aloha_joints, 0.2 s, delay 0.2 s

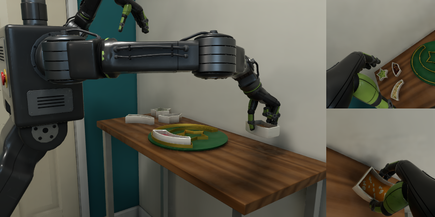R joints 92 41 -100 76 63 -58 58, 651 -269 102, 0 0 -100, 98 -20 0, 53, tips 15 13 125, 24 82 125, 6 81 125, -10 41 57, -21 40 52. L joints 109 44 -54 104 82 -115 54, 432 210 427, 0 0 -100, -100 0 0, 96, tips 15 12 123, 21 -106 124, 4 -106 125, -13 -107 122, -28 -104 102. Torso joints 435. Base. Camera -138 -883 360, 53 82 -21, 84 -55 0
[1.901, 0.775, -0.941, 1.820, 1.438, -2.012, 0.944, 1.00, 0.015, 0.012, 0.123, 0.021, -0.106, 0.124, 0.004, -0.106, 0.125, -0.013, -0.107, 0.122, -0.028, -0.104, 0.102, 1.610, 0.713, -1.754, 1.329, 1.095, -1.013, 1.008, 0.55, 0.015, 0.013, 0.125, 0.024, 0.082, 0.125, 0.006, 0.081, 0.125, -0.010, 0.041, 0.057, -0.021, 0.040, 0.052, 0.435, 0.000, 0.000, 0.000]

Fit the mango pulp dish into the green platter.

[1.905, 0.773, -0.941, 1.816, 1.438, -2.014, 0.942, 1.00, 0.015, 0.012, 0.123, 0.021, -0.106, 0.124, 0.004, -0.106, 0.125, -0.013, -0.107, 0.122, -0.028, -0.104, 0.102, 1.633, 0.565, -1.765, 1.543, 0.978, -1.318, 1.507, 0.40, 0.016, 0.044, 0.118, 0.023, 0.066, 0.123, 0.005, 0.063, 0.121, -0.011, 0.043, 0.055, -0.022, 0.042, 0.051, 0.433, 0.000, 0.000, 0.000]
